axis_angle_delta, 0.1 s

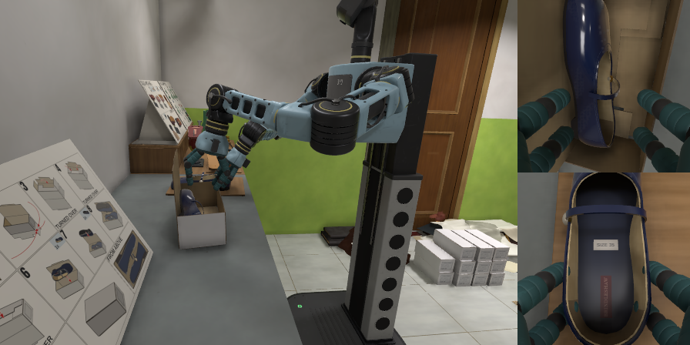R 489 -122 43, 55 -3 -84, -4 -100 0, 59, tips 18 -35 131, 19 40 131, -19 35 131, -19 -31 131. L 541 188 134, 24 2 -97, -96 -13 -24, 54, tips 19 35 131, 19 -35 131, -19 -35 131, -19 35 131. Base. Camera 514 993 381, -14 -95 -26, -99 14 4

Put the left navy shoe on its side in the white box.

right position: 0.0 0.0 0.0; rotation: 0.41 -0.91 -0.11 0.1; gripper: 4.4; thumb: 0.0 1.6 -0.3; index: 0.0 -2.7 -0.6; middle: 0.0 -2.7 -0.7; ring: 0.0 2.4 -0.7
left position: -1.1 -0.1 4.5; rotation: 0.34 0.94 0.01 0.3; gripper: 5.6; thumb: 0.0 0.1 0.0; index: 0.0 -0.1 0.0; middle: 0.0 -0.1 0.0; ring: 0.0 0.1 0.0
base: 0.0 0.0 0.0
